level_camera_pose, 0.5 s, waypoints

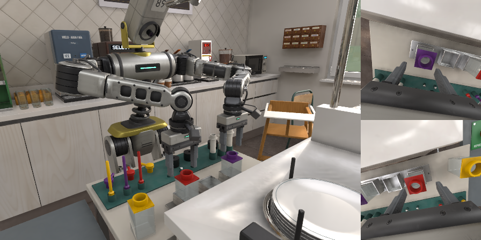R -2 335 594, 0 100 0, -81 0 -59, 76. L 178 335 748, 0 100 -1, -80 -1 -60, 72. Base. Camera 1279, -1 30 95, 100 2 0
R500584398500600500419500441076 L545584437500600499420499440072 B500500500

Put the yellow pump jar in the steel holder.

R479581380500600500415500447076 L545580466500600500421500439037
